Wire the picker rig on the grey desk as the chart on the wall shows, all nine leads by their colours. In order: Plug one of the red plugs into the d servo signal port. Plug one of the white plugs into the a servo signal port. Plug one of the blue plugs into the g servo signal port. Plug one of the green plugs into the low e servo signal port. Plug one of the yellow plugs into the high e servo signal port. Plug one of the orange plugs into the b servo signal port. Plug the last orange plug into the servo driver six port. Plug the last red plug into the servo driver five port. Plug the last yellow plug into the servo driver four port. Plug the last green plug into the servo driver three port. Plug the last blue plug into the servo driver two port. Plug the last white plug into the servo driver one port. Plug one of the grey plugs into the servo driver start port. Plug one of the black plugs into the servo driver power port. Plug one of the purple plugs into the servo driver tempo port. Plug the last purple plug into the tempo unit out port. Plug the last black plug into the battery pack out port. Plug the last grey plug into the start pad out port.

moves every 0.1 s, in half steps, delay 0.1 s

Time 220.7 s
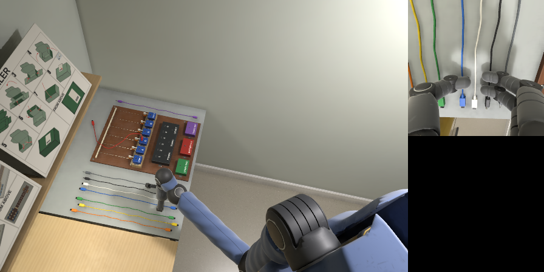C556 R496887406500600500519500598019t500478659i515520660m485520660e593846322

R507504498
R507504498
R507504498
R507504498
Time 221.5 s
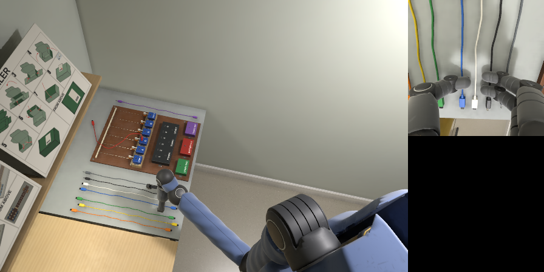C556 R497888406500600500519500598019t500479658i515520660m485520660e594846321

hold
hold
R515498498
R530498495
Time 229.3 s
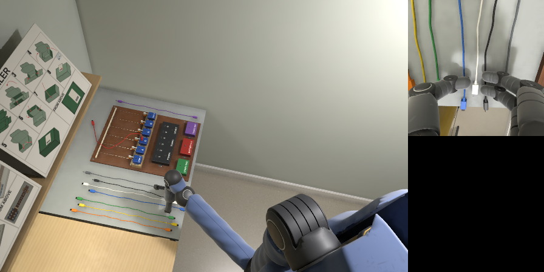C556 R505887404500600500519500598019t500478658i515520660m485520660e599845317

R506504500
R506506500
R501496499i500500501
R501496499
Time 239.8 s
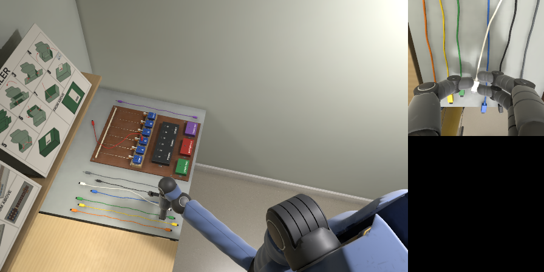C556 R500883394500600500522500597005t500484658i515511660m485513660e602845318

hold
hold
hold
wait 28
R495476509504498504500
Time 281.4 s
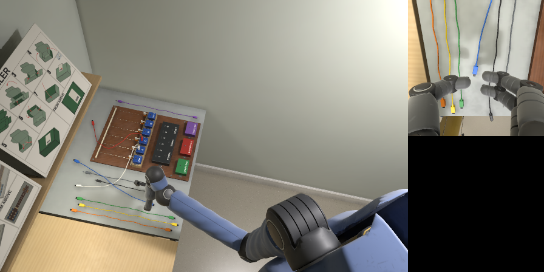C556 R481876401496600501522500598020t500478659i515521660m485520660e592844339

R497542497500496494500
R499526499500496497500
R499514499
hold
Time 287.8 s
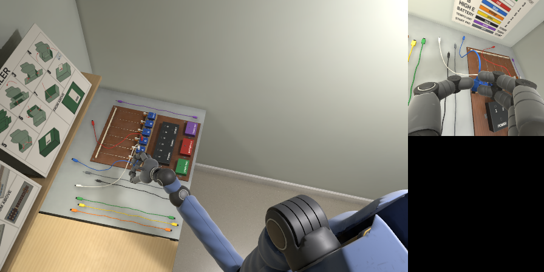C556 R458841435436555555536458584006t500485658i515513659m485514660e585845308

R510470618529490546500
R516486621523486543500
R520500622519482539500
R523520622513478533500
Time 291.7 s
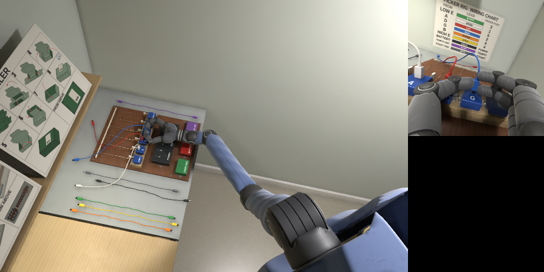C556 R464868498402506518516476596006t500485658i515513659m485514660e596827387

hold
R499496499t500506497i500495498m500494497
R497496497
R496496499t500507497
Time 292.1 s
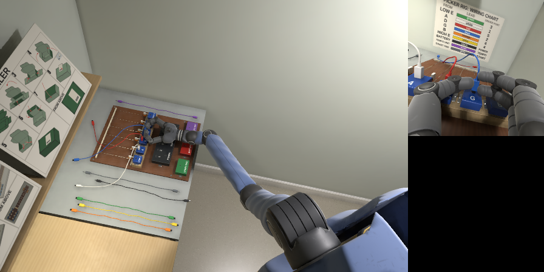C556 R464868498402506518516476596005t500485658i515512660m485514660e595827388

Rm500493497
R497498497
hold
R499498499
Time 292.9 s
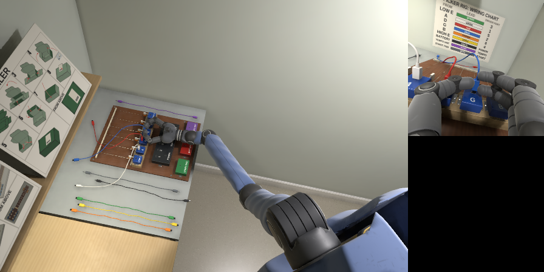C556 R463868499402506518516476596005t500486658i515512660m485514660e595827388

R497498497
R496498496
R497498494
R498498493
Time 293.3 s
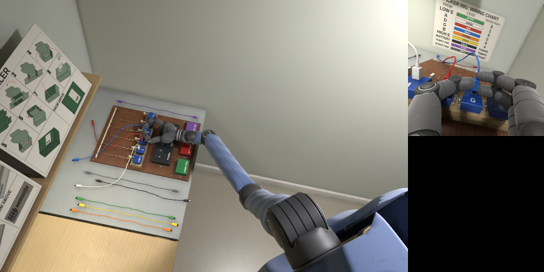C556 R462868498402506518516476596005t500486658i515512660m485514660e594827388

R498498493
R500498494
R500500494
hold
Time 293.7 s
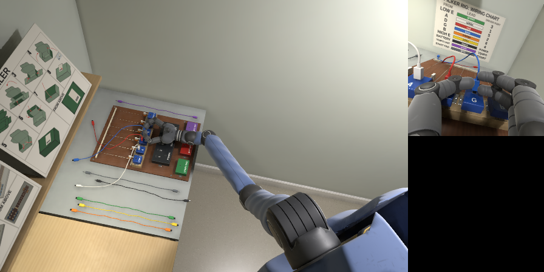C556 R463868498402506518516476596005t500486658i515512660m485514660e595828387

R499502499
hold
R499502499
hold
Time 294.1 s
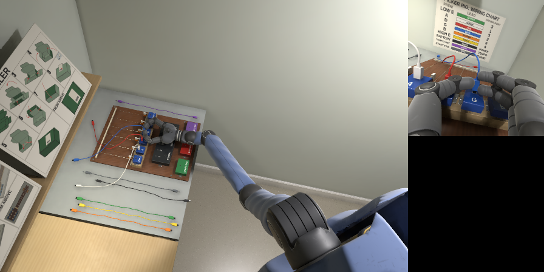C556 R462869498402506518516476596005t500486658i515513660m485514660e594827388

hold
R500502500497500500500t500510494i500491495m500489495
R500504500496498502500t500513492i500489493m500486493
R501504499496498502500
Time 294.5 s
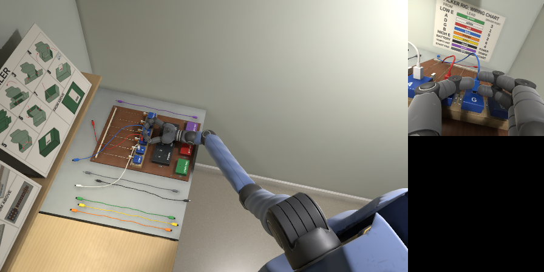C556 R462869498402506517516477596005t500486658i515512660m485514660e594827389

R501506499494498500500
R500506500494496500500i500489493
R500506500496496502500
R500508500497502500500
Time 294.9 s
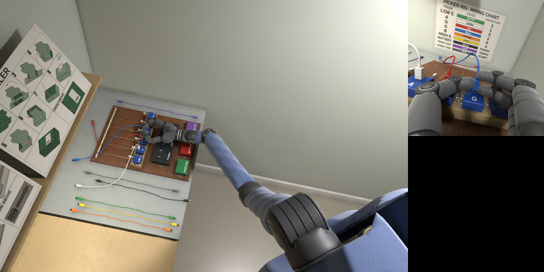C556 R463869498401506515513481597004t500486658i515512660m485514660e594825391

R501508499497506500500
hold
R500510500500498500500
hold
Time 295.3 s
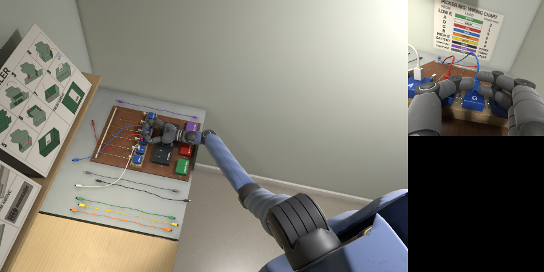C556 R463870498402506517515481597004t500486658i515512660m485514660e593826390

hold
hold
hold
R500500497t500514492
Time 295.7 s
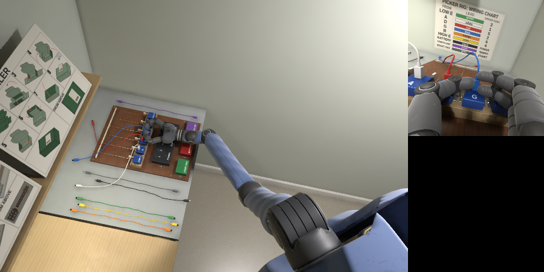C556 R463870498401506516515482597004t500486658i515512660m485514660e593826391

R500496497t500510494i500492495m500490495
Rt500502498i500500498m500497498
Rt500496500i500505500m500503499
R501496499500496500500t500494500i500506500m500504499
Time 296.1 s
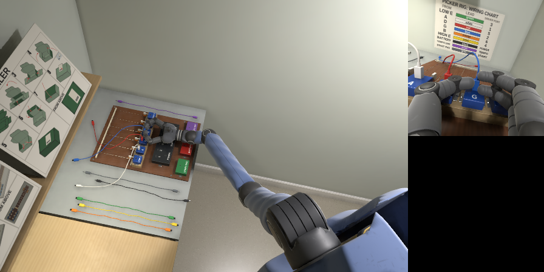C556 R463870499402507516515482597006t500485658i515513659m485515660e594826390

R504494498500494500500t500494501i500506501m500504500
Ri500503500m500503500
R503496497500498500500t500499500i500501500m500501500
Rt500501500
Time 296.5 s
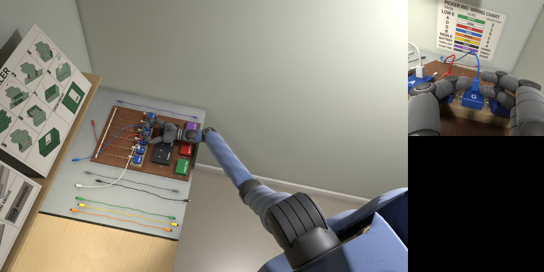C556 R463870498401507513512482598016t500480658i515518660m485519660e594824393

Rt500501500
R503496497
R507494498
R514490497
R527484495
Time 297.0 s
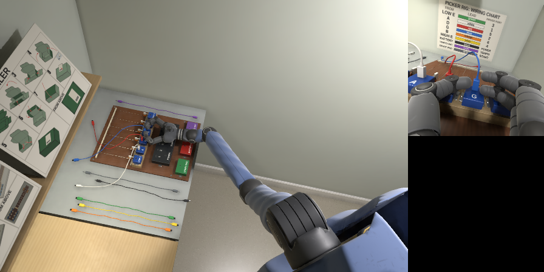C556 R464869498401507513512482598015t500480658i515518660m485519660e596825392

R535478492503502500500t500498500i500502500m500502500
R531462490513514498500
R521446486521528495500m500501500
R516434482524540492500
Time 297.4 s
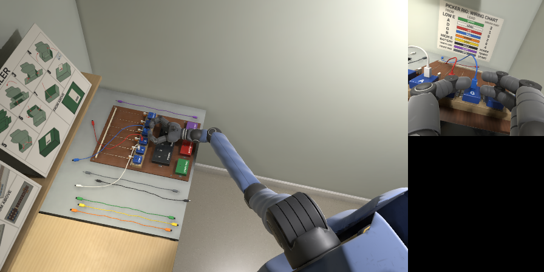C556 R471864497402508520518476595019t500479659i515520660m485520660e602831379

R518428478522548491500
R517428472515554489500
R516430468505556488500
R517432464497558489500e413534344
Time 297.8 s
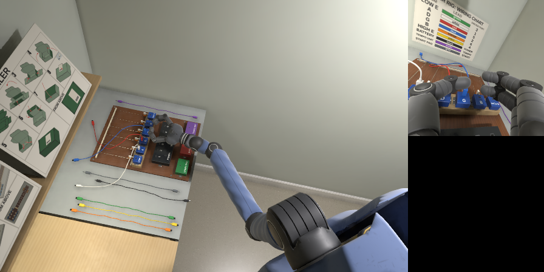C556 R475849494416511552545462581019t500478659i515520660m485520660e598842347

R517432458490558491500
R516434450480556492500
R519436444472552495500
R520444440462546500500
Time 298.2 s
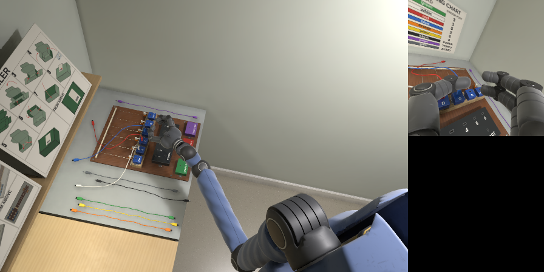C556 R480836485443524578570465562019t500478659i515520660m485520660e577845319

R520450437455540502500
R519460438453528500500
R517468440456516500500
R518474446460508499500e426484513
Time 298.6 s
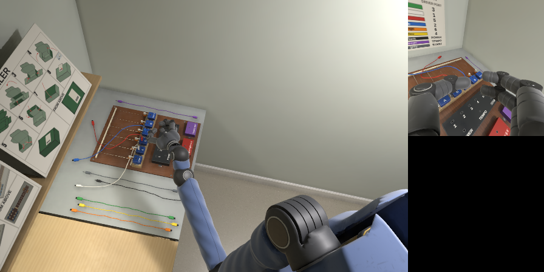C556 R485828472460548578584484552019t500478659i515520660m485520660e556841308

R511482459470502497500e452490526
R506490473481500496500e483498536
R506492484488498495500e507504545
R506494484488496495500e522508553
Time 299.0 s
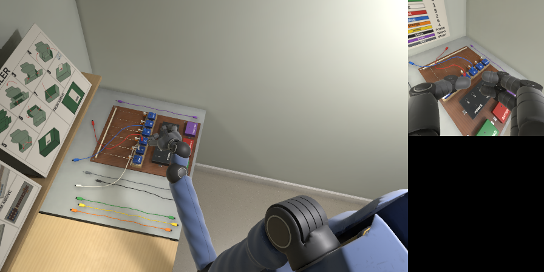C556 R487825464462562569584492553019t500478659i515520660m485520660e550840311

R506496484488496495500e531510558
R506496484490496496500e541512568
R507494487490496496500e557512583
R506494484490496496500e570510595
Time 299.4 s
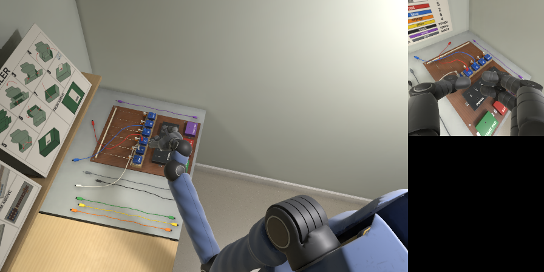C556 R488825460462567564582493556019t500478659i515520660m485520660e559843322

R505492486490496496500e584506610
R505492486489496498500e601500626
R508494486489494498500e610490637
R508496480487492496500e609478633
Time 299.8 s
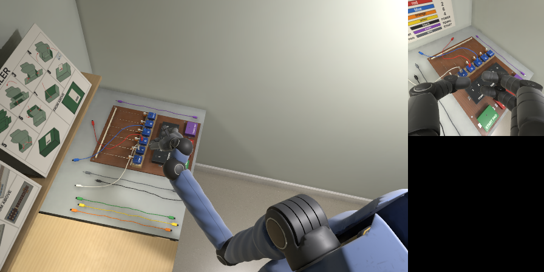C556 R488824457462572558581495559019t500478659i515520660m485520660e580843345

R509498473484492494500e600472619
R510496471483492492500
R512496470481490494500e533482547
R509494470483490495500e499498507
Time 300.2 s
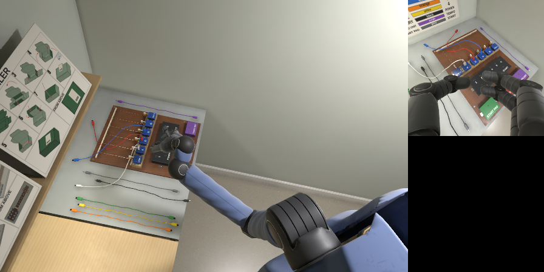C556 R490824451463578549578498563019t500478659i515520660m485520660e600836367

R506496467483492495500e490504496
R508498459481490494500
R518506430478482491500
R527516403478474488500
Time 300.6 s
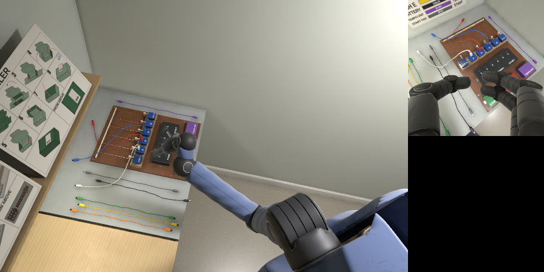C556 R492824443463586536573503568019t500478659i515520660m485520660e603836367

R531524387487470491500
R529532386497468492500e541516432
R528544387500466489500e548512433
R528552393499466486500e547506440
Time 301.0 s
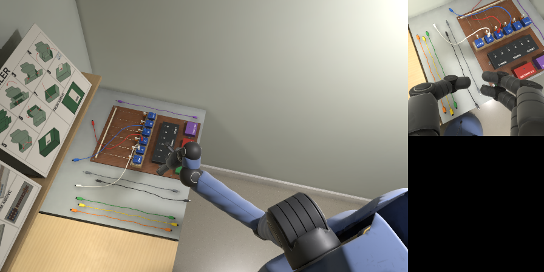C556 R498831419463590522557503582019t500478659i515520660m485520660e614838355

R526562398496466483500e543504444
R525572406495464482500e536502452
R524582416492464479500
R521590424492464476500
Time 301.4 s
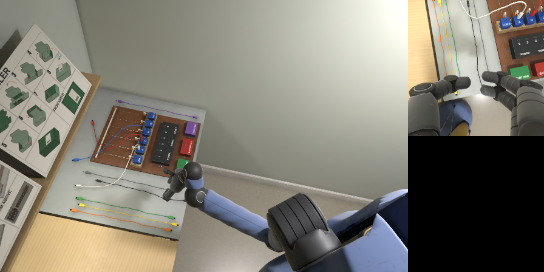C556 R503845398471595512534498594019t500478659i515520660m485520660e624838345

R514600437493466475500
R511604450493470475500
R507598466492478476500
R505586480495486479500
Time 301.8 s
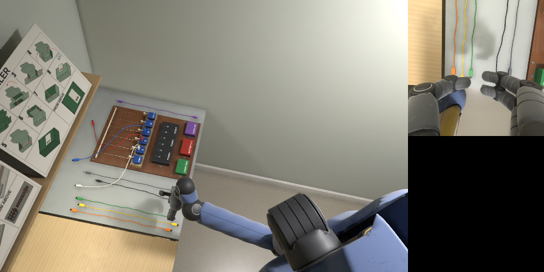C556 R506865387485599504514498599019t500478659i515520660m485520660e626838342

R502568491496492483500
R501548496497494489500
R500530497498496493500
R500514497e492502506
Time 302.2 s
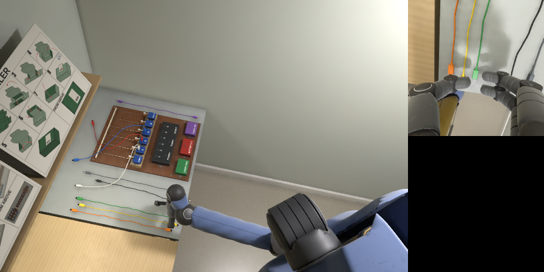C556 R507881384499600500505500600019t500478659i515520660m485520660e623839343

R501504499
R503498500500500500500
hold
hold
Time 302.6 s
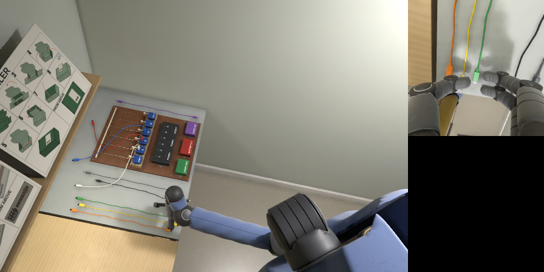C556 R507883384500600500505500600019t500478659i515520660m485520660e623839344

hold
hold
R501498499
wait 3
R500500500
R496502502
R493502502
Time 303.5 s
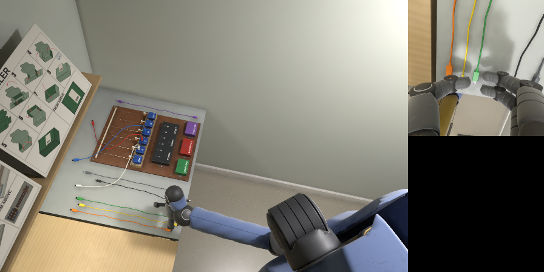C556 R507883384500600500505500600019t500478659i515520660m485520660e623839344

R492502500
R492502500
R492502500
R494502500
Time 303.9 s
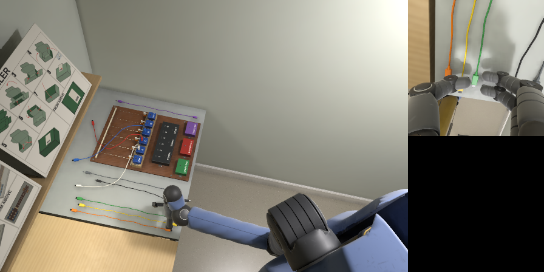C556 R505884385500600500505500600019t500478659i515520660m485520660e620840344

R494502500
R493502502
R492502500
R496504499
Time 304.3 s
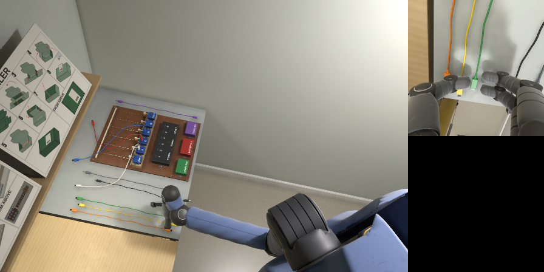C556 R503885385500600500505500600019t500478659i515520660m485520660e619840344

R501506499
R506506500
R507504498
R507504498
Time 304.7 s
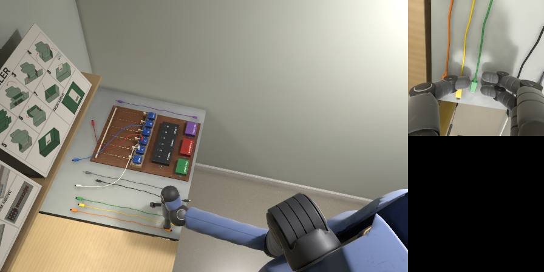C556 R503887385500600500505500600019t500478659i515520660m485520660e619840342

R507504498
R506504497
R506506497
R506506500
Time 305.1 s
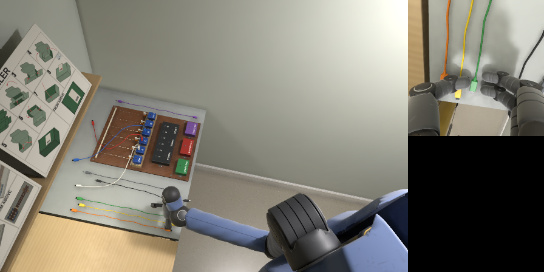C556 R504888385500600500505500600019t500478659i515520660m485520660e619841340

R501498499
hold
hold
hold
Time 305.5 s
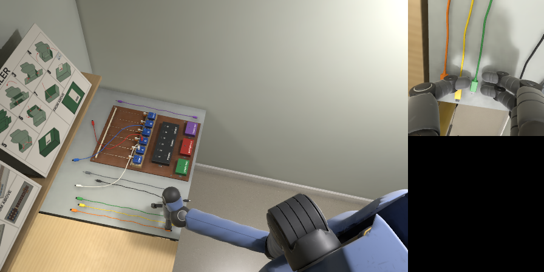C556 R504889385500600500505500600019t500479658i515520660m485520660e619841340

hold
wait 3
R503498497t500504501i500496501m500496501
Rt500505500
R503500497t500505500i500495500m500495500
